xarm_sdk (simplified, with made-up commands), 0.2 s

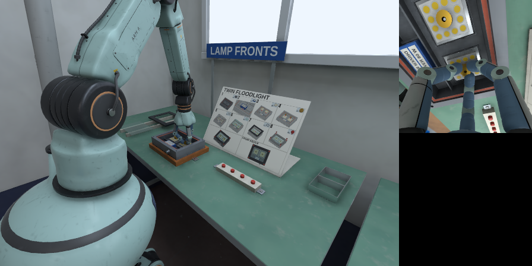R 354 214 53, 0 0 -100, 72 -69 0, 11, tips 0 -14 145, 14 3 146, -5 11 145. Base. Camera -64 -452 450, 55 73 -41, 80 -60 -1
arm.set_servo_cartesian([354.3, 214.0, 52.8, -179.9, -0.3, 46.4])
arm.set_gripper_position(65)
arm.move_thumb(0.0, -14.0, 145.4)
arm.move_index(13.7, 2.9, 145.7)
arm.move_middle(-5.0, 11.2, 145.0)
base.move(0.0, 0.0, 0.0)

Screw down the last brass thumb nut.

arm.set_servo_cartesian([355.1, 215.3, 52.9, -179.9, -0.3, 42.4])
arm.set_gripper_position(176)
arm.move_thumb(0.0, 14.8, 125.6)
arm.move_index(-24.4, -10.1, 114.7)
arm.move_middle(18.0, -19.9, 117.0)
